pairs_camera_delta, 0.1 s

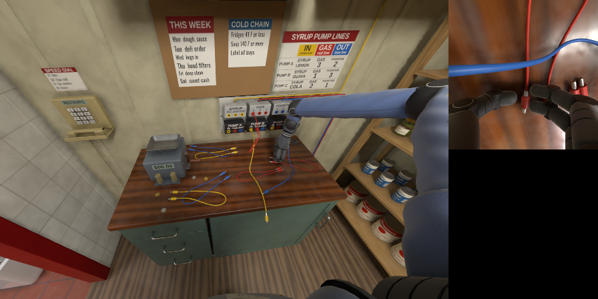R 343 54 1001, -15 78 61, -14 60 -79, 21, tips 0 -22 159, 15 21 160, -15 21 160. Base. Camera 1606, 0 -76 -65

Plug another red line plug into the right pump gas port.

position x=+1 y=-2 z=+5 rotation rx=+0.0 ry=+0.3 rz=+0.0 grip=-1 thumb thumb_x=+0 thumb_y=-1 thumb_z=+0 index index_x=+0 index_y=+0 index_z=+0 middle middle_x=+0 middle_y=+0 middle_z=+0 | base forward=+0 left=+0 turn_left=+0.0
